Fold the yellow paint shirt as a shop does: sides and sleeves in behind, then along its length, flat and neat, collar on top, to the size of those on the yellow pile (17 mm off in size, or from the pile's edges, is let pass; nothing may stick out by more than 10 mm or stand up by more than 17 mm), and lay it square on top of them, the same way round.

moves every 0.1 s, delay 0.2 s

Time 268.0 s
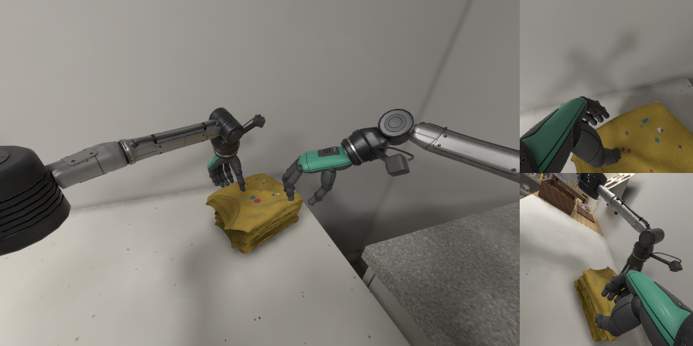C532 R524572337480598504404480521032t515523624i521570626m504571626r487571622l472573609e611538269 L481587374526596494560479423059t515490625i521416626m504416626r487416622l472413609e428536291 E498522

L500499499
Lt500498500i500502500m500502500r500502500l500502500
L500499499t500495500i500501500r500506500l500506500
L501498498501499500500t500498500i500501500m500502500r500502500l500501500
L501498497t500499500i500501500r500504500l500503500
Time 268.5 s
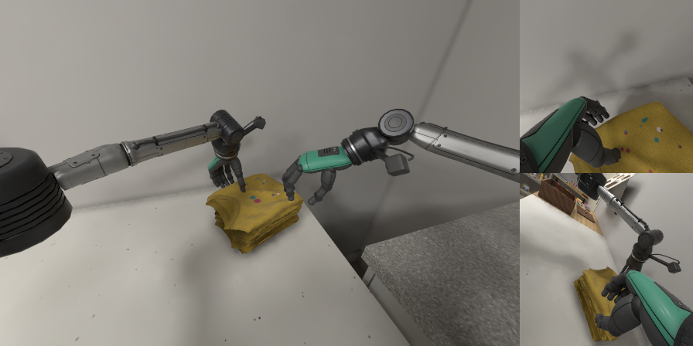C532 R524572337480598504404480520032t515523624i521570626m504571626r487571622l472573609e611538269 L482587374526596494560479423056t515488625i521417626m504417626r487418622l472417609e428536291 E498522

L501498497t500495499i500504499m500503499r500504500l500504500
L501499498t500497500i500504500m500504500r500502500l500503500
L502498498i500501500m500502500r500503500l500503500
L502498498t500495500i500503500m500503500r500504500l500504500
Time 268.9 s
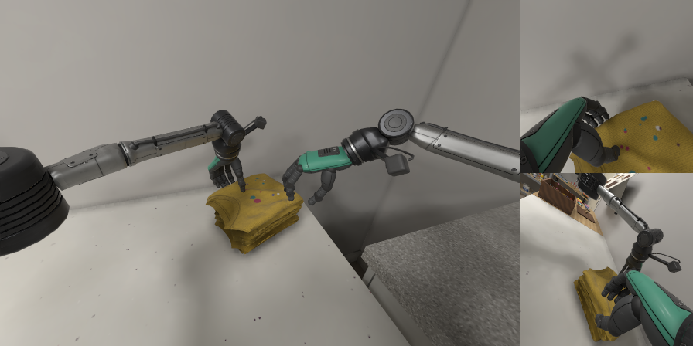C532 R524572337480598504404480520032t515523624i521570626m504571626r487571622l472573609e611538269 L482587373526596495561480423048t515484624i521421625m504421625r487422622l472420609e427536291 E498522

L502498498t501489498i500506499m500504499
L501498498t501488498i500507499m500504499r500503500l500503500
L501498497t500491498i500506499m500505499r500504500l500503500
L501498497t500494499i500504500m500504500r500504500l500504500
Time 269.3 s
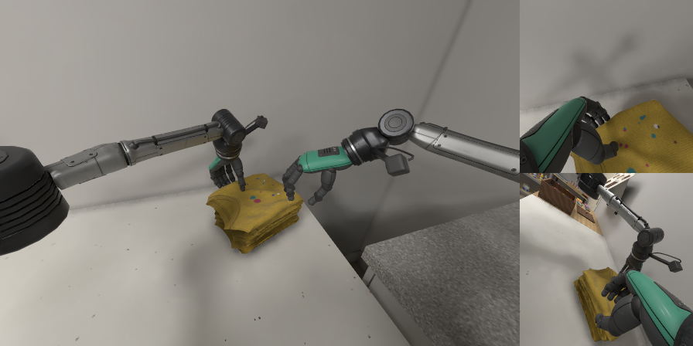C532 R524572337480598504404480520032t514523624i521570626m504571626r487571622l472573609e611538269 L483586372526596495561480423034t516474623i521426625m504425625r487426622l472424609e427535291 E498522

L501499498t499505502i500499501m500500501l501501500
L502499498t499507502r500502500l501502500
L502499498t500501500i500501500m500501500r500503500l500503500
L502499498t500499500i500502500r500502500l500501500
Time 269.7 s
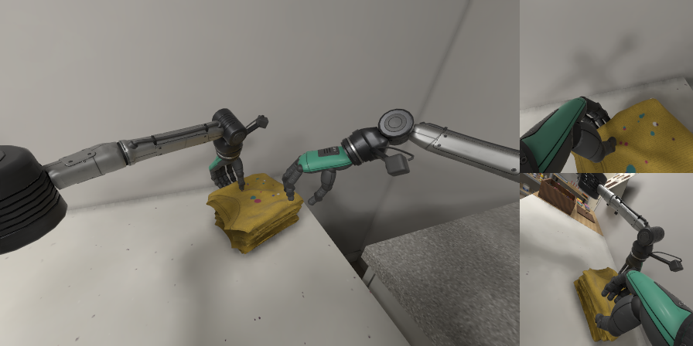C532 R524572337480598504404480520032t515523624i521570626m504571626r487571622l472573609e611538269 L483586371526596495561480423033t515475624i521427625m504427625r488430622l473427609e427535291 E498522

L501499498i500504500m500505500l500501500
Li500504500m500505500
Lt500497500i500501500m500501500r500502500l500503500
Lt500500501i500501500m500501500r500500499l500501500
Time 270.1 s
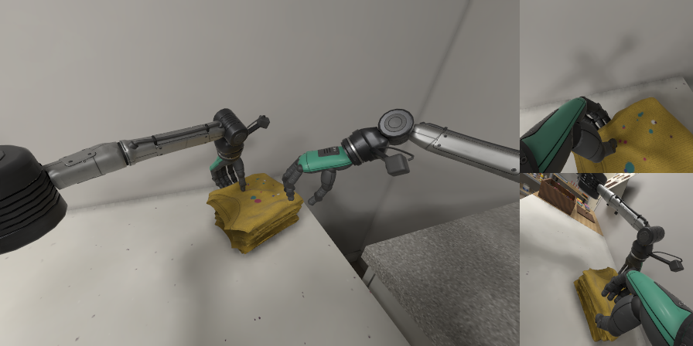C532 R524572337480598504404480520032t514523624i521570626m504571626r487571622l472573609e611538269 L484586370526596495561480423028t515474624i521431625m504431625r488432622l473429609e427535291 E498522

Lt500498500i500501500m500501500r500504500l500504500
Lt500494498i500504499m500503499r500504500l500504500
Lt500501500i500501500m500501500r500499500l500499500
hold
hold
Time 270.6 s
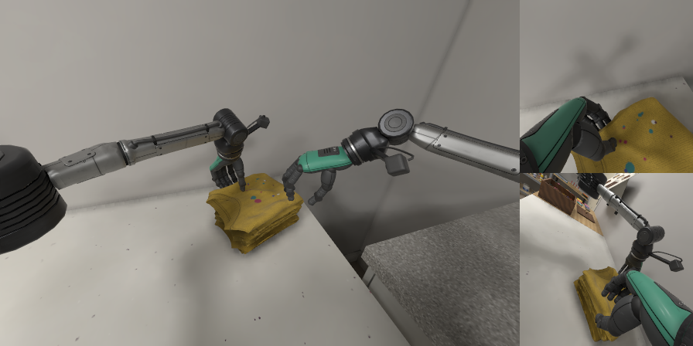C532 R524572337480598504404480520032t515523624i521570626m504571626r487571622l472573609e611538269 L484586370526596495561480423021t515470623i521434625m504433625r487435622l472433610e427535291 E498522

hold
hold
Lt500498500r500504500l500504500
L500500500499501500500t500493499i500502500m500501500r500505500l500505500
Lt500496500i500504500m500504500l500503500
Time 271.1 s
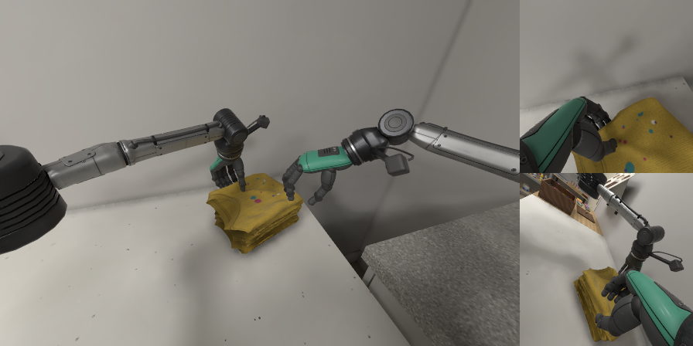C532 R524572337480598504404480520032t515523624i521570626m504571626r487571622l472573609e611538269 L484586370526596495561480423025t515473624i521433625m504433625r487433622l472432610e427535291 E498522

L499501500t500499500i500500501m500501500r500503500l500502500
Lt500496499i500502500m500501500r500503500l500502500
Lt501490497i500505498m500503499r500503500l500503500
L500499500t501489497i500506498
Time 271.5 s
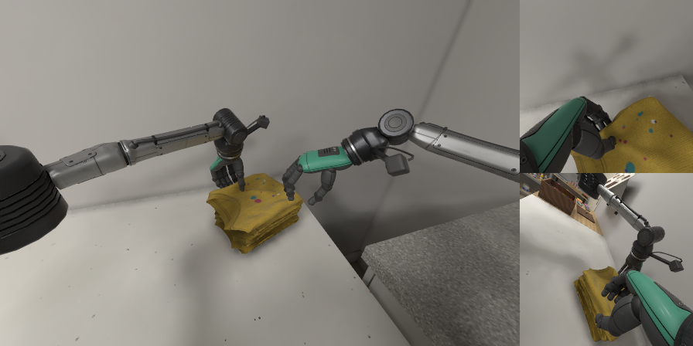C532 R524572337480598504404480520032t515523624i521570626m504571626r487571622l472573609e611538269 L484586370526596494560479423019t515469624i521435626m504435625r487438622l472436610e427535291 E498522

hold
L500500500r500501500l500501500
Li500502500m500502500r500502500
Ll500501500
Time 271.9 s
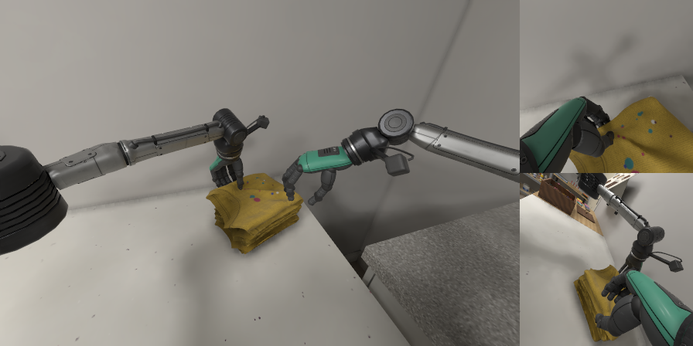C532 R524572337480598504404480520032t515523624i521570626m504571626r487571622l472573609e611538269 L484586371526596494560479423006t516460622i521440624m504438625r487440622l472439610e427535291 E498522

Lt500497499
Lt500496499i500503499r500502500l500502500
Lm500502499
L500499500499500499500
L500499500498500498500t500496499
L500499500497500497500
L501498500496500497500
L500498500494500496500
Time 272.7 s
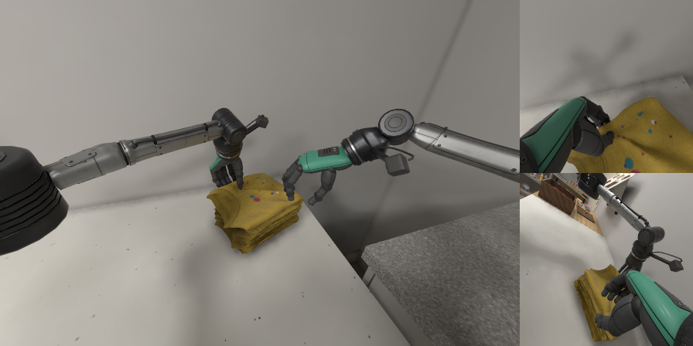C532 R524572337480598504404480520032t515523624i521570626m504571626r487571622l472573609e611538269 L484586371528596492560476423005t516460622i521440624m504439624r487442622l472441610e427536291 E498522

L501497499492500495500
L500498499491500494500
L501498500492500494500
L500498500492500494500
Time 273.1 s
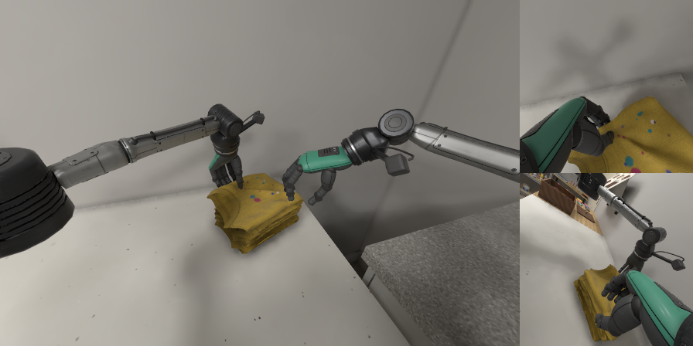C532 R524572337480598504404480520032t515523624i521570626m504571626r487571622l472573609e611538269 L484585370535592482557464427005t516460622i521440624m504440624r487442622l472441610e429536292 E498522

L501498499492500494500
L500499499493500495500
L500500500494500496500
L500500500496500497500
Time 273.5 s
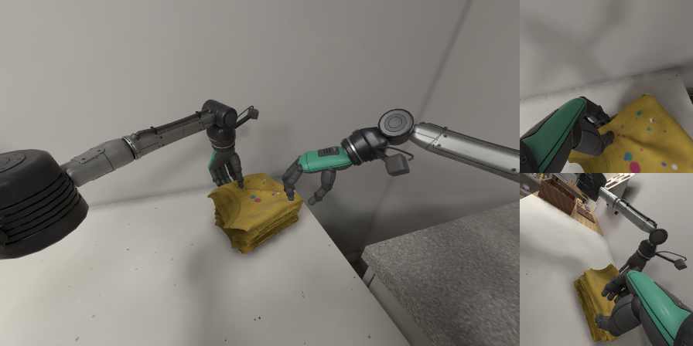C532 R524572337480598504404480521032t514523624i521570626m504571626r487571622l472573609e611538269 L485585370541587473554453431005t516460622i521440624m504440624r487442622l472441610e433537292 E498522

L500500500498500498500
L500499499499500499500
hold
L500499500
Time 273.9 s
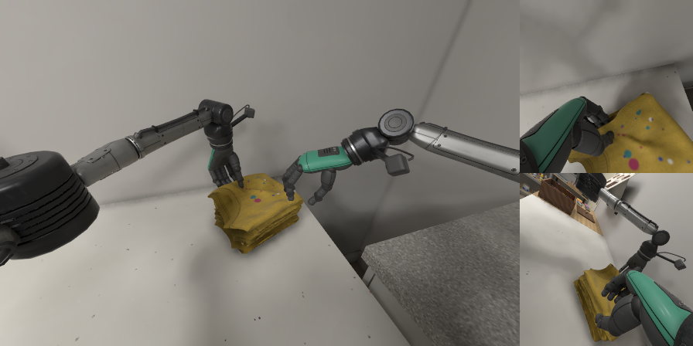C532 R524572337480598504404480520032t515523624i521570626m504571626r487571622l472573609e611538269 L485585369545584468552447433005t516460622i521440624m504440624r487442622l472441610e435538292 E498522

hold
hold
hold
L500501500499500499500
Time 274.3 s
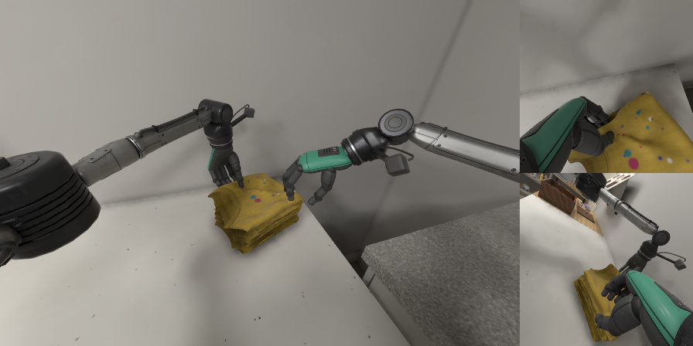C532 R524572337480598504404480520032t515523624i521570626m504571626r487571622l472573609e611538269 L485584369545584468552447433005t516460622i521440624m504440624r487442622l472441610e435538292 E498522

L499502500498500498500
L499502501497500497500
L499502501496500497500
L499503501496500497500
L499504501496500497500
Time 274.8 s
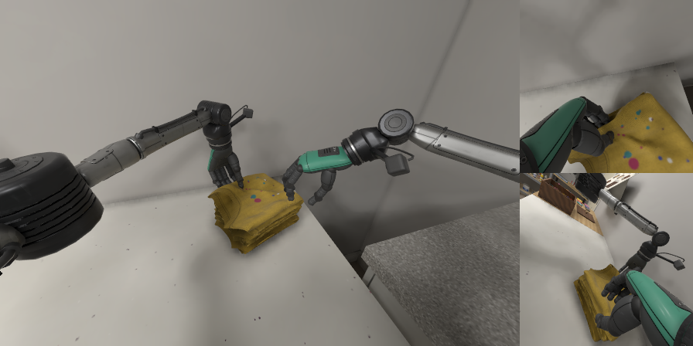C532 R524572337480598504404480520032t515523624i521570626m504571626r487571622l472573609e611538269 L484585370548581465550442436005t516460622i521440624m504440624r487442622l472441610e437538293 E498522

L499503501497500498500
L500502500498500498500m500501500
L500501500502500501500t500499500i500502500r500499500l500499500
L499501500505500504500t499505501i500499501m500499501r500497500l500497500
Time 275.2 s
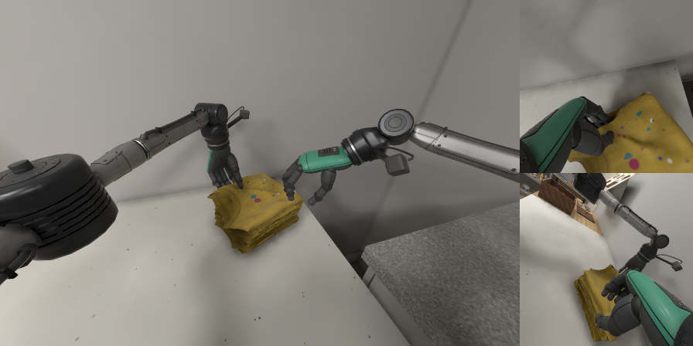C532 R524572337480598504404480520032t515523624i521570626m504571626r487571622l472573609e611538269 L484586370550578461548438438005t516460622i521441624m504440624r487442622l472441610e441539293 E498522

L499500500507500506500t499508502i500498501m500498501r500495500l500495500
L500500500508500506500t499509502i500496501m500497501r500495500l500495500
L500500500508500506500t500507501e486495498
L500500500508499506500t500506500m500498500r500498500l500497500
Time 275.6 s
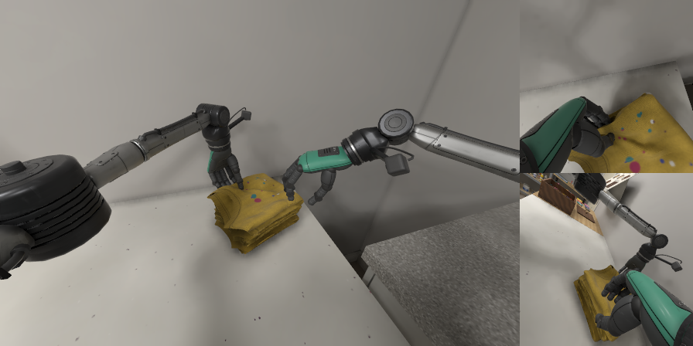C532 R524572337480598504404480520032t515523624i521570626m504571626r487571622l472573609e611538269 L484587370546583467552445434012t515466624i521439625m504438625r487439622l472437610e435539293 E498522

L500500500508499507500i500498500r500498500
L500500499509500507500i500498500m500498500r500498500l501498500
L500500499509501507500i500498500r500498500l501498500
L499500500508500506500t500501500i500497500m500497500r500497500l500497500
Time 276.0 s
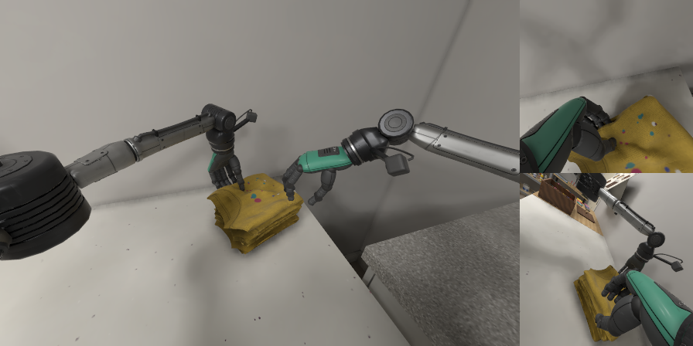C532 R524572337480598504404480520032t515523624i521570626m504571626r487571622l472573609e611538269 L484587371538590478557458429022t515473624i521436625m504436625r487435622l472433610e431537292 E498522

L500500500507500506500
L500499500507500506500t500502500i500498500m500497500r500497500l500498500
L500499500507500507500t500503500i500498500l500498500
L499500501506500507500t501504500i500498500m500498500r500498500l500498500
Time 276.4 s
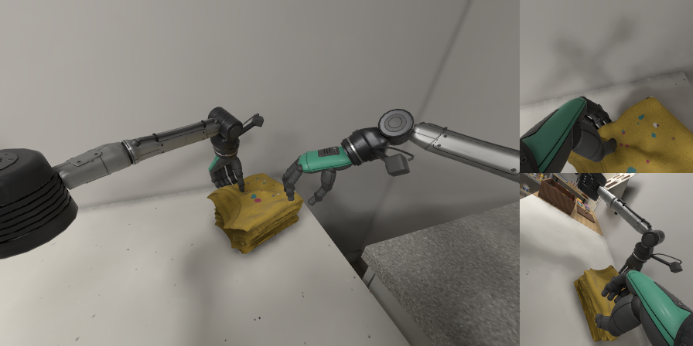C532 R524572337480598504404480520032t515523624i521570626m504571626r487571622l472573609e611538269 L483587371529595488559472425026t515474624i521433625m504433625r487432622l472430609e429536291 E498522

L500500501506501506500t501504500i500497500m500497500r500498500l500497500
L500500501506500505500t500504500r500497500l500497500
L499499501506500505500t500504500i500497500m500497500r500497500l500496500
L499499500505500504500t500504500i500497500m500497500r500497500
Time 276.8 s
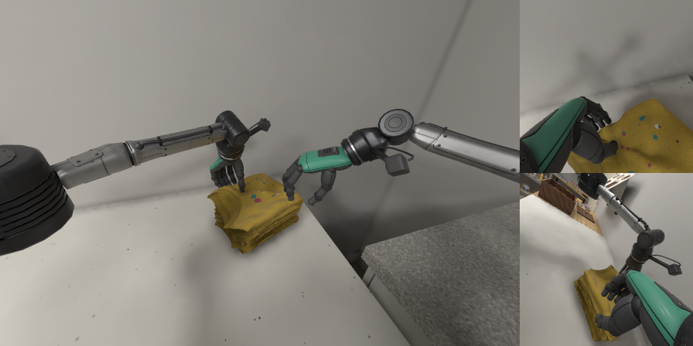C532 R524572337480598504404480520032t514523624i521570626m504571626r487571622l472573609e611538269 L483587372521598497561485422033t515478624i521430626m504430625r487430622l472427610e428535291 E498522

L498499501505500504500t500505500i500496500m500496500r500496500l500496500
L499500501505500504500
L499500501
hold
